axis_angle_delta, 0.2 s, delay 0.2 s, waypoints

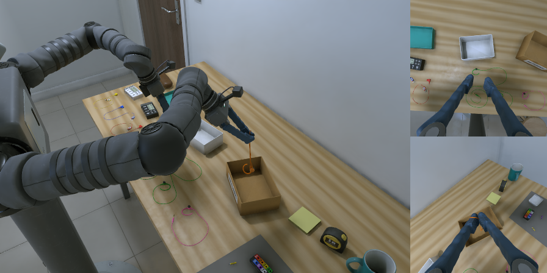R 678 -207 273, 58 -34 -74, -51 -86 0, 0. L 521 110 224, 31 1 -95, 4 -100 0, 27. Camera 259 -847 917, 30 70 -64, 91 -42 -4

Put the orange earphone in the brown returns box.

right position: -0.1 -2.6 -3.1; rotation: 0.07 0.22 -0.97 5.6
left position: 0.0 0.0 0.0; rotation: -0.28 -0.69 0.67 0.7
